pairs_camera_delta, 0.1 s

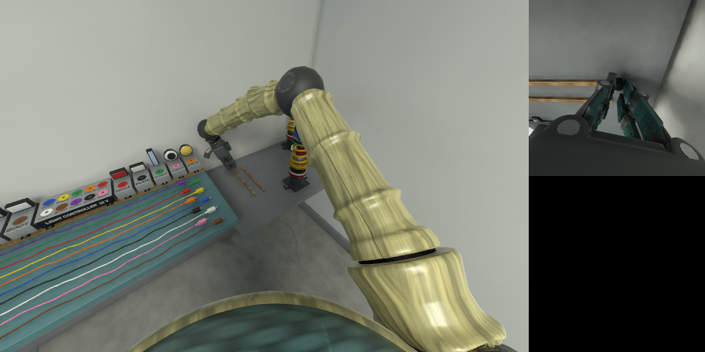R -180 -58 939, 30 64 71, -27 -65 71, 14. Base. Camera 1343, 0 -74 -67

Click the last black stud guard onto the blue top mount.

position x=+12 y=-29 z=-30 grip=-14 | base forward=+0 left=+0 turn_left=+0.0
